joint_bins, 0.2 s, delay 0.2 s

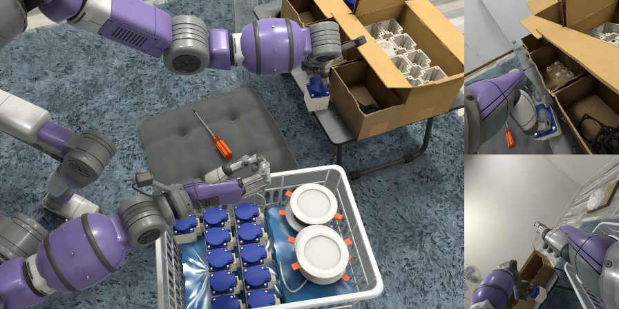R joints 63 12 -54 97 -159 6 -92, 529 197 508, -4 100 0, 100 4 0, 0, tips 65 96 79, 23 80 105, 5 84 111, -13 78 106. L joints 81 27 19 50 -21 -88 106, 561 591 344, 21 4 -98, 66 -74 11, 10, tips 17 -29 107, 18 -65 108, 6 -43 74, -10 -40 66. Torso joints 21. Camera 751 -225 1166, -29 50 -82, 89 44 -4

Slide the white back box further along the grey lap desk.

128 128 128 128 128 128 128 0 128 128 128 128 128 128 128 128 128 128 128 128 98 119 133 180 122 124 138 103 127 132 133 128 126 132 128 128 128 128 128 128 128
